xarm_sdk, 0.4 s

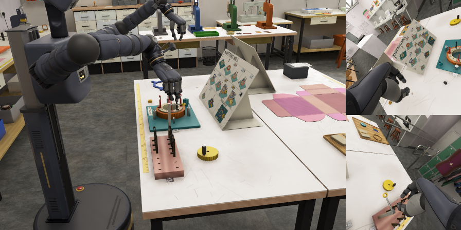R 543 -240 208, 4 -2 -100, 70 -71 5, 5, tips 15 32 124, 16 61 126, 7 44 75, -10 40 66, -22 39 60. L 546 375 318, 0 0 -100, -91 42 0, 5, tips 16 -32 124, 16 -61 125, 6 -44 74, -9 -40 65, -21 -39 59. Base. Camera 597 -1322 629, -5 91 -41, 100 4 -3
right.set_servo_cartesian([543.4, -240.3, 208.5, 177.4, -0.7, 44.5])
right.set_gripper_position(48)
right.move_thumb(14.7, 31.8, 124.3)
right.move_index(15.6, 60.9, 125.7)
right.move_middle(6.6, 43.6, 74.6)
right.move_ring(-10.2, 40.2, 65.6)
right.move_little(-21.5, 39.0, 59.7)
left.set_servo_cartesian([545.8, 375.3, 317.7, -179.8, 0.0, -114.8])
left.set_gripper_position(47)
left.move_thumb(15.6, -32.0, 124.0)
left.move_index(15.8, -61.0, 125.4)
left.move_middle(5.8, -43.6, 74.2)
left.move_ring(-9.4, -39.8, 65.4)
left.move_little(-21.4, -38.7, 59.3)
base.move(0.0, 0.0, 0.0)

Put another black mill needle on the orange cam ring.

right.set_servo_cartesian([544.1, -335.6, 173.6, 178.2, -0.2, 13.9])
right.set_gripper_position(45)
right.move_thumb(14.8, 31.8, 124.3)
right.move_index(15.1, 61.2, 125.7)
right.move_middle(6.6, 43.6, 74.7)
right.move_ring(-10.2, 40.1, 65.6)
right.move_little(-20.7, 39.2, 59.1)
left.set_servo_cartesian([546.0, 375.3, 317.3, -179.8, 0.0, -114.8])
left.set_gripper_position(44)
left.move_thumb(15.5, -31.9, 124.0)
left.move_index(15.6, -61.1, 124.8)
left.move_middle(5.7, -43.7, 74.3)
left.move_ring(-9.4, -39.8, 65.5)
left.move_little(-20.9, -38.7, 59.1)
